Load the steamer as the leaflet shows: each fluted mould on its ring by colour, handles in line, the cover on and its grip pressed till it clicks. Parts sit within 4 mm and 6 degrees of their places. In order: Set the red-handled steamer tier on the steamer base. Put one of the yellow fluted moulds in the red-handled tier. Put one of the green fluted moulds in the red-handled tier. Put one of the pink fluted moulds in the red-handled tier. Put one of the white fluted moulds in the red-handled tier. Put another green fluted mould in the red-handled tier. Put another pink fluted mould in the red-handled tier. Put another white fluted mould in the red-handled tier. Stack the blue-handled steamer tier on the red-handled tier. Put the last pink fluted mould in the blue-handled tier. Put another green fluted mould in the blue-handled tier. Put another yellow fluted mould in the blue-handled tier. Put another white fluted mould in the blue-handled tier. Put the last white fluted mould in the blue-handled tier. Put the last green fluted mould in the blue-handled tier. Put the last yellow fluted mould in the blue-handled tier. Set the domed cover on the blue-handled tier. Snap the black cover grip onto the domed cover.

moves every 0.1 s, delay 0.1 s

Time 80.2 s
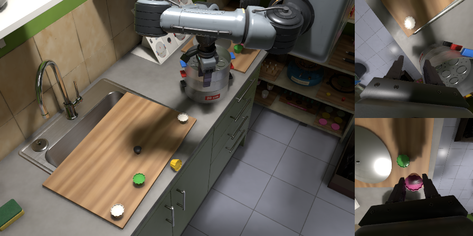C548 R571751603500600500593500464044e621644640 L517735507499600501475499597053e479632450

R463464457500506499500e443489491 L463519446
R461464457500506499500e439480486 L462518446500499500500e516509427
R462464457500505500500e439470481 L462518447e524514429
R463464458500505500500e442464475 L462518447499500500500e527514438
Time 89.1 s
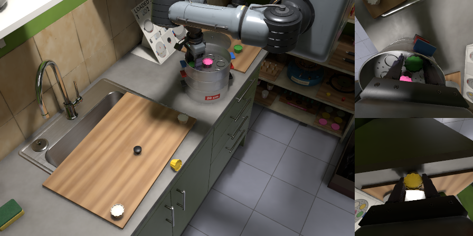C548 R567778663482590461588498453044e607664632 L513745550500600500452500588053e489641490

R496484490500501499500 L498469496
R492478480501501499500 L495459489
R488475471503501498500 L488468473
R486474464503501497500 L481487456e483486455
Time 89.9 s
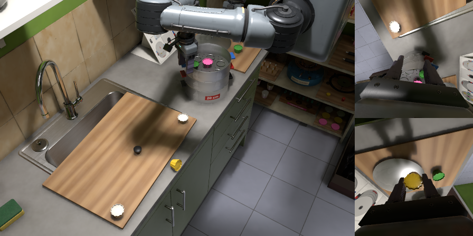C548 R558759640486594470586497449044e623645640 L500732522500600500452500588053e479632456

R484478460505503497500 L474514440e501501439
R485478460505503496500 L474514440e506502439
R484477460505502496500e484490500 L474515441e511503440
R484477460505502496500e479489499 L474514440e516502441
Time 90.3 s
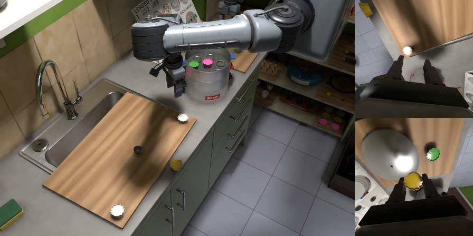C548 R552749622490597478584497445044e620641640 L489739495500600500452500588053e482633429

R485478461506502496500e474491497 L474514441
R485478460506503497500e471492496 L474514441e524509448
R484477460505503497500 L474514440
R485477460505502496500 L474515439
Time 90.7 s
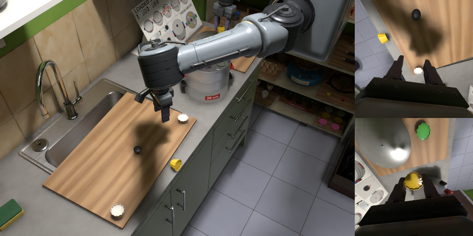C548 R546740606493599487581498442044e612638639 L479744472500600500452500588053e489635411

R484477460505502497500 L473514441
R484477460505502497500 L474514441
R485478460504502497500e457487482 L475514441
R484480459504501498500e455480476 L473514440
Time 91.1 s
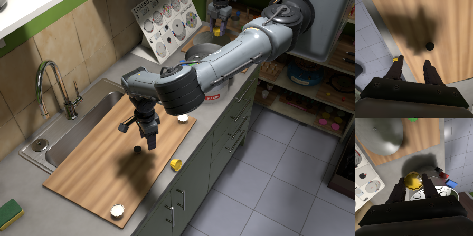C548 R538728586498600495579499439044e590632631 L466751442500600500452500588053e501637394

R485487462503501498500e459482475 L473514440
R487495466502501498500e465485476 L474514440
R491505475e473491478 L475514441
R494515485e483500486 L474515443
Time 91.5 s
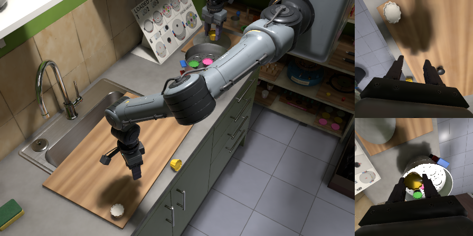C548 R532724570500600500578500438044e574626620 L455758415500600500452500588053e504639391

R497516493 L478517449e495513508
R499511499 L481517458
R501507501 L489517474
L494514491
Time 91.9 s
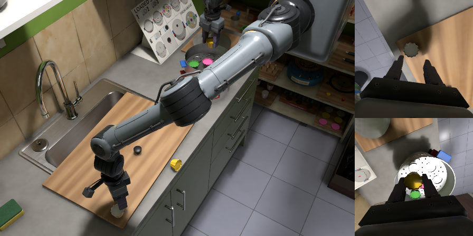C548 R531730568501600500578499438044e572628619 L445765394500600500452500588053e500645396

L499510498
hold
hold
hold
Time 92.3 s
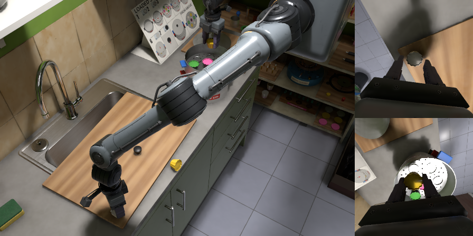C548 R531730568500600500578499438044e572629619 L445769393500600500452500588053e499646397

R500506500 L500508501
R500513499 L500515501
R501522499500499501500 L500516502501500500500
R501528500 L500513500
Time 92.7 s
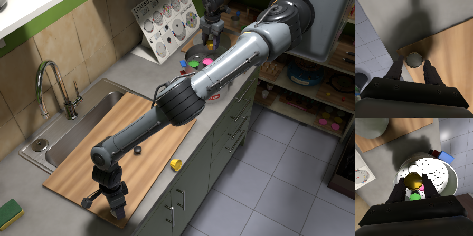C548 R531734568500600500578500438044e571632618 L445773393500600500452500588053e498650400

R500526500 L500508500
R500519500
R500512500
R500507500
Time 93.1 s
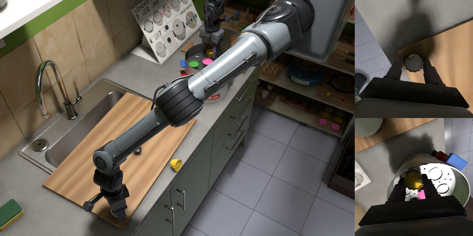C548 R531745568500600500579500438044e571638618 L445776393500600501452500588053e498651401

hold
R500501500
hold
R500500500
R500500500500500500510 L500500500500500500460
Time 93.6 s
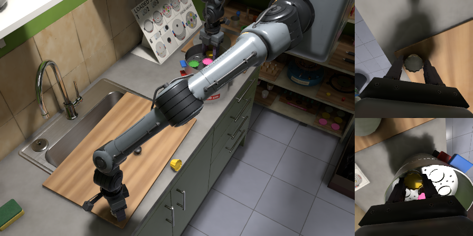C548 R531746568500600500579500438044e571639617 L445776393500600501452499588053e498651401

R500500500500500500509 L500500500500500500460
L500500500500500500460
hold
L500500500500500500460
L500500500500500500490
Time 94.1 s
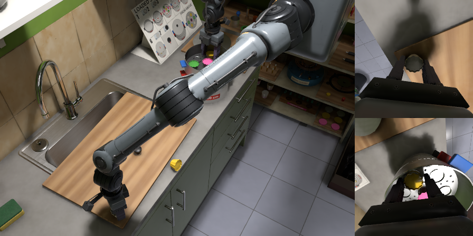C548 R531746568500600500579500438053e571639617 L445776393500600501452499588044e498651401

R500499500 L501499500500500500490
R500497500 L503493504500501500490
R500493500e498491499 L506486511
R500487500e499488500 L515481525500503500500
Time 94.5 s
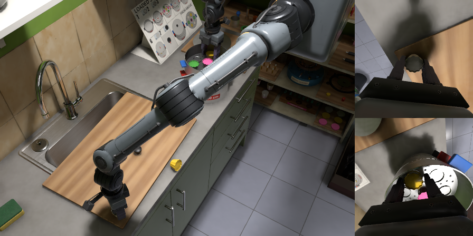C548 R531745568500600500579500438053e570637617 L446773395500600500453499588044e499648398

R500481500 L525479539500506500500
R500475500 L531479548500507499500
R501471501 L533481551500508499500
R502471504 L533482553500510500500
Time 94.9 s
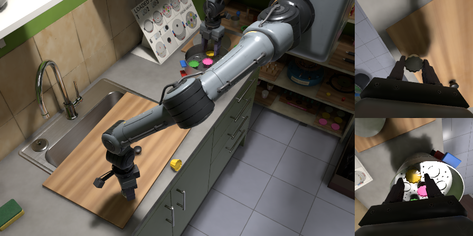C548 R531736567499600500579500438053e572631619 L457764413500600500461500592044e505641390

R506476508 L534484553500511499500
R510485511500501499500 L534484553500511499500
R512494516500502499500 L533483553501511499500e492497507
R515504520500503500500 L534483553501512499500
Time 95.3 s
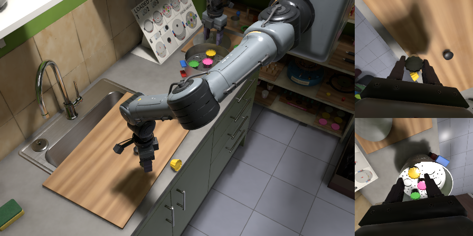C548 R534727572500600500578500437053e578626624 L472757436500600500477500597044e505639390

R518512523500504500500 L533483553500513500500
R520517524500504500500e522506514 L534484553500513500500
R519519524500505500500 L534484553500513499500
R519520525500506500500 L533483552500513499500e473500538
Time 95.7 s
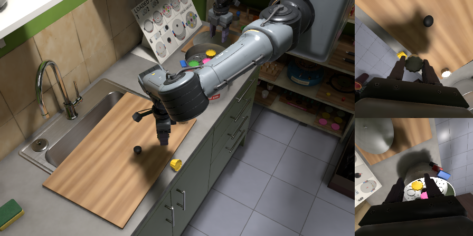C548 R542732582500600500574500433053e588629630 L486749460499600500496500600044e496640400

R520521526500506500500 L533483552500513499500
R519520525500506500500 L533483553500513500500
R520520525501507500500 L533484553500513500500
R519519525501507500500 L533484553500513500500
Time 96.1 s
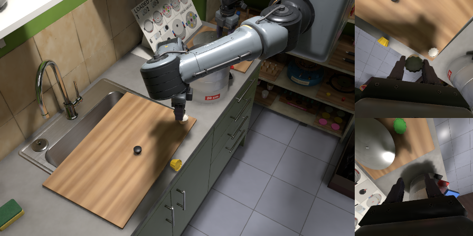C548 R551741593500600500567500426053e599634635 L501741483500600500516500599044e484640422

R520520524500507500500e524507508 L534483553500512499500e483495570
R519519524500506500500e524506507 L534482553500512499500e487483574
R519519525500506500500 L533483552500511500500e495480576
R520520525500506500500e528513505 L533483553500510500500e505476576
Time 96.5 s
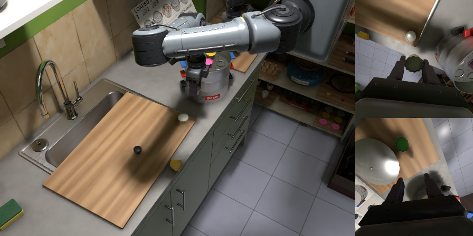C548 R559750604500600500559500420053e609638638 L516734507500600500535500594044e479635455

R520521525500506500500e529516504 L534483553500510499500e511481571
R519521523500505500500 L534485552500509499500e517484565
R516519521500504501500 L533487551501508500500e523481562
R514518518500503500500 L528496544500506500500e523490552
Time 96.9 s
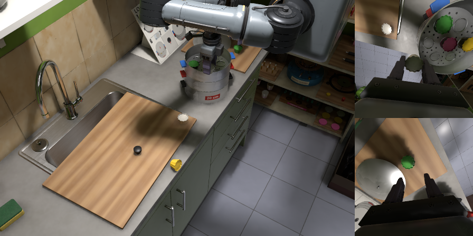C548 R568760615501600500553500415053e620643640 L531727530500600500548500588044e486627485

R511516514500503500500 L522506535500503500500e520503539
R507516508 L512512519
R504513505e504509499 L505513506
R501509501e504508499 L499508501
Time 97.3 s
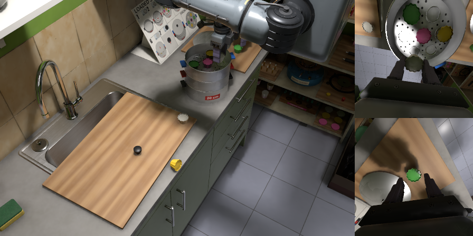C548 R572766620501600500550499413053e622645640 L539729542500600500551500586044e492628496

R500506500e503507499
hold
R500501500
hold
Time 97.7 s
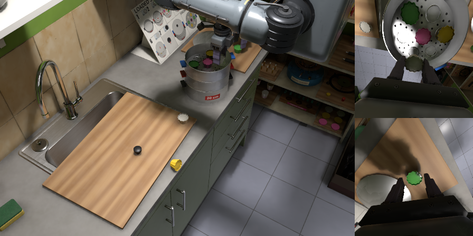C548 R572769620500600500550500413053e623648639 L539731543500600500551500586044e492629496

hold
L500510499
L500521499500501500500
L501528499
L500529500
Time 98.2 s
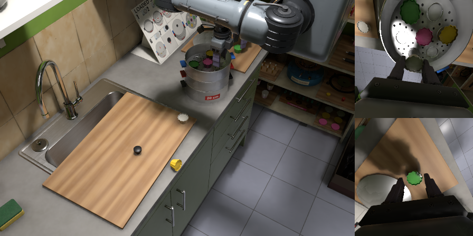C548 R572769620500600500550500413053e623648639 L539737542500600500552500585044e492635497

L500522500
L500512500
L500505500
hold
